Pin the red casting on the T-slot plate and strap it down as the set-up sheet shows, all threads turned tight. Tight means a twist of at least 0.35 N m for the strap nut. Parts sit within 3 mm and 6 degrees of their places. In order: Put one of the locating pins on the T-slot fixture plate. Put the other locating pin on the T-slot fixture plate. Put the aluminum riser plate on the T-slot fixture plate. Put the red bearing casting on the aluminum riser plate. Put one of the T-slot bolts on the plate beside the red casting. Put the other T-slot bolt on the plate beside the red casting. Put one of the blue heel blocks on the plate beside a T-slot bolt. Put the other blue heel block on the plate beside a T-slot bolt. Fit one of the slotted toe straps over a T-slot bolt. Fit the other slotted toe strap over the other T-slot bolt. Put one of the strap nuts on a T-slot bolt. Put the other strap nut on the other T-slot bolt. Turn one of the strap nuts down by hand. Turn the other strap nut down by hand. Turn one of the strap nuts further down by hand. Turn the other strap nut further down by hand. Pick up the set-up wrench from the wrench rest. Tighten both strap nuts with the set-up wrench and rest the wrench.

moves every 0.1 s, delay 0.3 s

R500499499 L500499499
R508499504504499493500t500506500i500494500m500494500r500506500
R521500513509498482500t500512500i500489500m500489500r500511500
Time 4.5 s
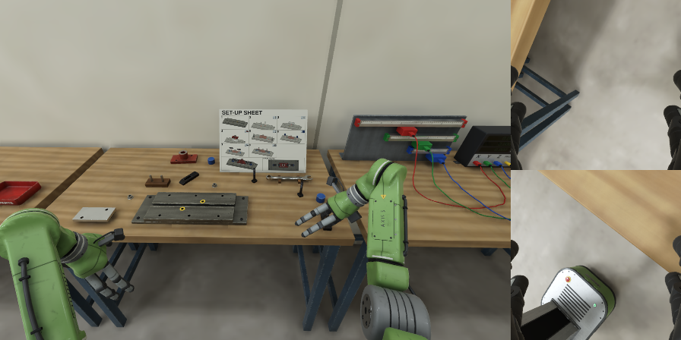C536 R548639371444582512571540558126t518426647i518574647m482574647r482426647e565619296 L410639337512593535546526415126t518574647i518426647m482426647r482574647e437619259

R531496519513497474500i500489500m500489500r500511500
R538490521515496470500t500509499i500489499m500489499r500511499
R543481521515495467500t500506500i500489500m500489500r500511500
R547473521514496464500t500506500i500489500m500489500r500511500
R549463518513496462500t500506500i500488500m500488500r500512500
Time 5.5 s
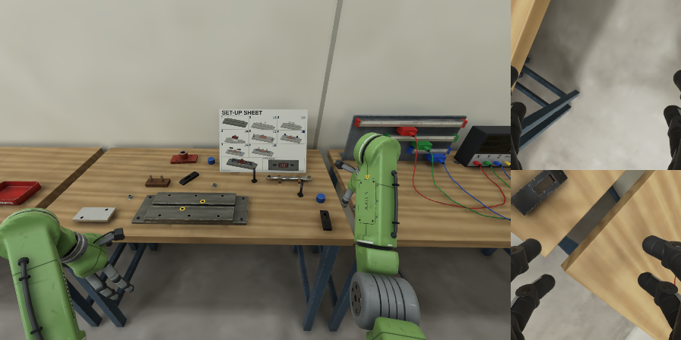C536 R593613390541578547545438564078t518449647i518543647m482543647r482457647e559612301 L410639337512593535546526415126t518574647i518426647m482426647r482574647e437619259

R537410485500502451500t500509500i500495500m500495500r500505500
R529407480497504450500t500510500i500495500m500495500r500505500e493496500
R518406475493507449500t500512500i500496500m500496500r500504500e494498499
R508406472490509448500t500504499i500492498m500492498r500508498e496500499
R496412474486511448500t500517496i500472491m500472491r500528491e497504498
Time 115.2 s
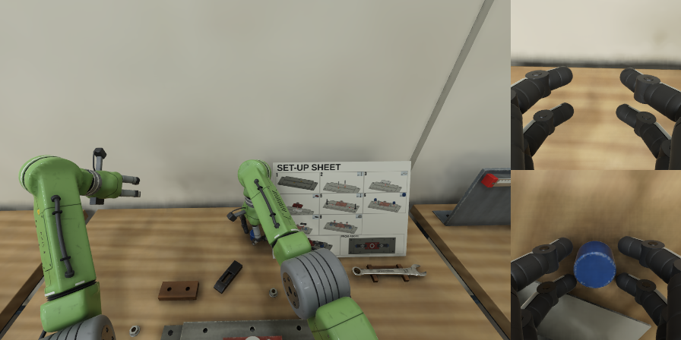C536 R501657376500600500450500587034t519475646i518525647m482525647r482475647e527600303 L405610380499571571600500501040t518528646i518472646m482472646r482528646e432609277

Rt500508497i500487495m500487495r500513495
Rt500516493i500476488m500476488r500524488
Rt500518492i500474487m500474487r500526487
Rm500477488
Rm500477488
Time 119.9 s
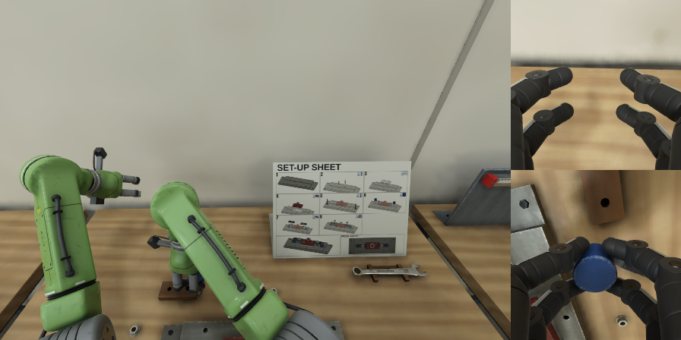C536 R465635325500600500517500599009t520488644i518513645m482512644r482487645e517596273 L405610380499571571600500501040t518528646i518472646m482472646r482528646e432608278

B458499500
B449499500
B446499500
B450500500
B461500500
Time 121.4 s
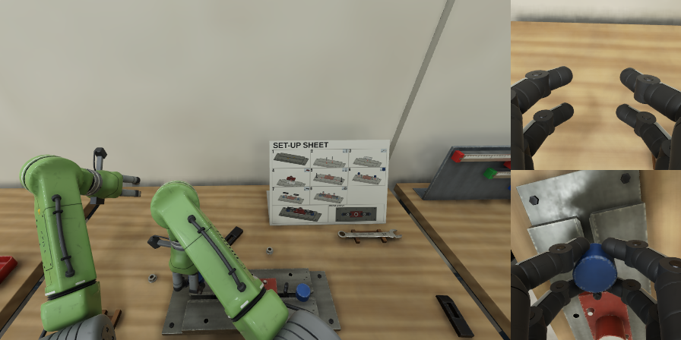C536 R465635325500600500517500599009t520488644i518513645m482512644r482487645e517596272 L405610380499571571600500501040t518528646i518472646m482472646r482528646e432608277

hold
R501508497
R502517496
R502519496
R502516497
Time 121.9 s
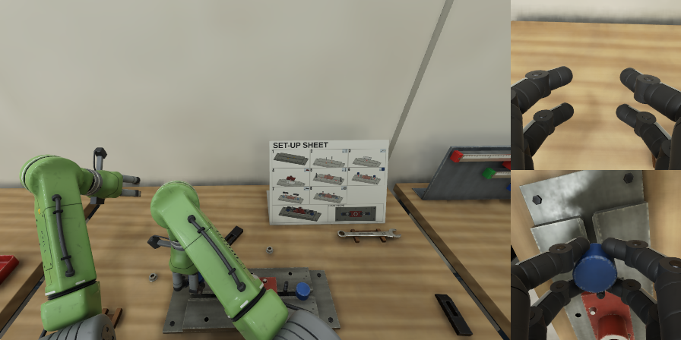C536 R465636325500600500517500599009t520488644i518513645m482512644r482487645e517597272 L405610380499571571600500501040t518528646i518472646m482472646r482528646e433608278

R501509498
hold
hold
hold
hold
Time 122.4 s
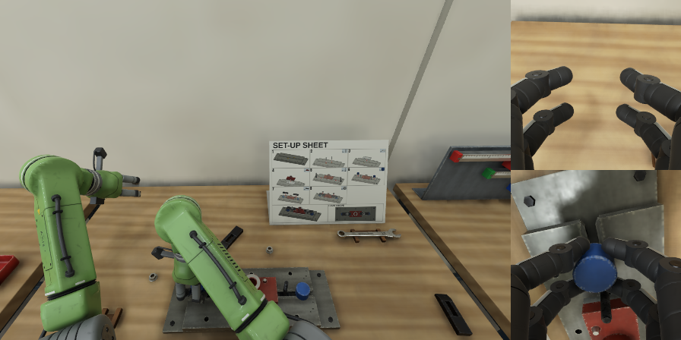C536 R465644324500600500517500599009t520488644i518513645m482512644r482487645e518602272 L405610380499571571600500501040t518528646i518472646m482472646r482528646e432608278

hold
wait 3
R501507499
R501515499
R502515499
R502511499m500470481
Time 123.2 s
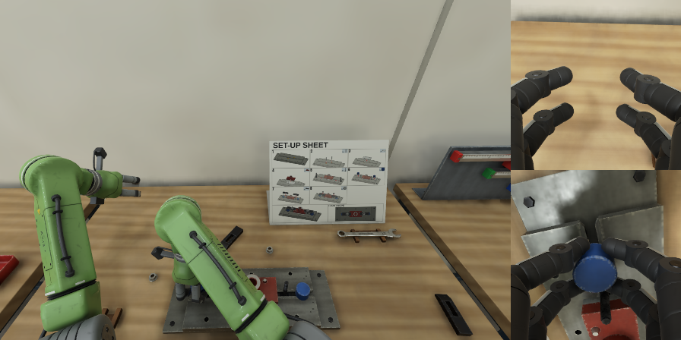C536 R465645324500600500517500599009t520488644i518513645m482512644r482487645e518603272 L405610380499571571600500501040t518528646i518472646m482472646r482528646e432608278

R501505499t499513494i500477488m500478488r500524488
Rt499500500i500495498m500496498r500506498
Rt499490503i500508502m500510502r500492502
Rt499489502i500511502m500512502r500490502
Rt498489502i500512502m500512502r500489502
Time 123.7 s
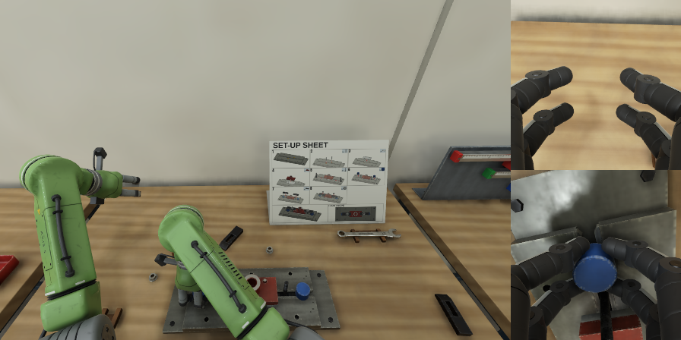C536 R465651324500600500517500599011t520486645i518513645m482513645r482486645e518606271 L405610380499571571600500501040t518528646i518472646m482472646r482528646e432608278

Rt499495501m500507501
Rt499499500i500502500m500502500r500498500
Rt500501500i500499500m500499500
hold
Rt500501500r500501500
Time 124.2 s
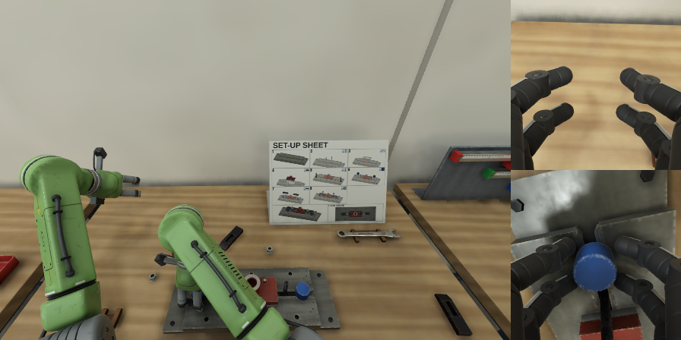C535 R465650324500600500517500599032t518476647i518524647m482524646r482476647e518606271 L405610380499571571600500501040t518528646i518472646m482472646r482528646e432608278

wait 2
R501490499
R501480499
R501476499
R502476500501499500500t500498500i500502500m500503500r500498500
R505473509503492501500t500493500i500507500m500507500r500493500e499491506
R509471519505484502500
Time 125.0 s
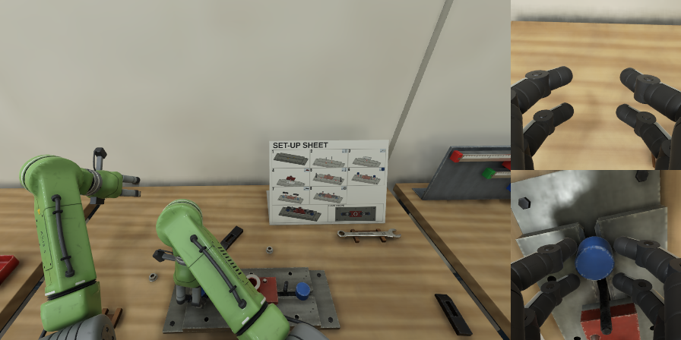C535 R465643324500600500517500599031t518477647i518523647m482523647r482477647e518602271 L405610380499571571600500501040t518528646i518472646m482472646r482528646e432608278

R513476528508477503500
R514482533510473503500
R516490535510471501500e505506513
R516495536510471499500
R515500537510471498500
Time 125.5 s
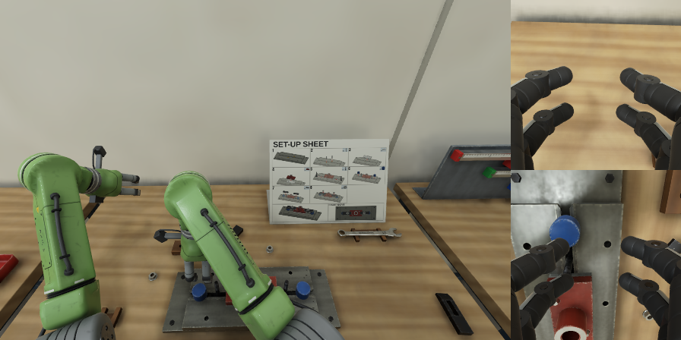C535 R470630336494599510485489598044t518470647i518530647m482530647r482470647e519600276 L405609380499571571600500501040t518528646i518472646m482472646r482528646e432608278

R515505537510470498500
R515510536509471497500
R515515533508473496500
R512515526506479496500
R508512517504486497500
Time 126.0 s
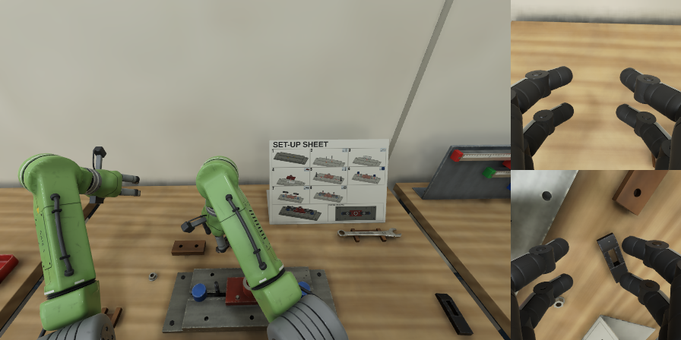C536 R478633359488597523433475570044t518470647i518530647m482530647r482470647e521606285 L405609380499571571600500501040t518528646i518472646m482472646r482528646e432608278

R504506508503492499500
R502502501
hold
hold
R500513510492500496500
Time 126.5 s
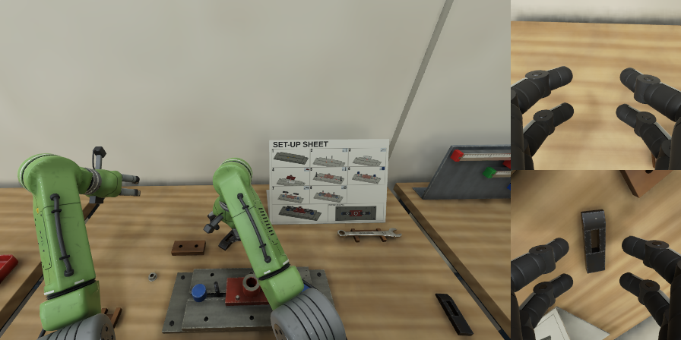C536 R481637366487596526420475554044t518470647i518530647m482530647r482470647e523611289 L405609380499571571600500501040t518528646i518472646m482472646r482528646e432608278

R499527520484500492500
R499529521483499491500
R500526517487499493500
R501520509492500496500
R502516501497500498500
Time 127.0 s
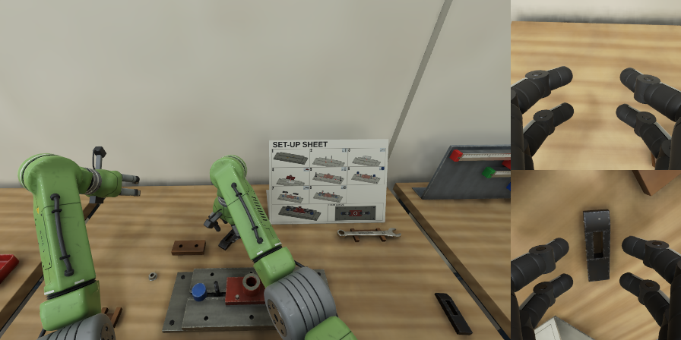C536 R481648372497600505418495557044t518470647i518530647m482530647r482470647e518601300 L405609380499571571600500501040t518528646i518472646m482472646r482528646e432608278

R502514498
R501513498t500503500i500497500m500497500r500503500
R501508499t500509500i500491500m500492500r500509500
Rt500504500i500497500m500497500r500503500
Rt500507498i500489497m500490497r500511497
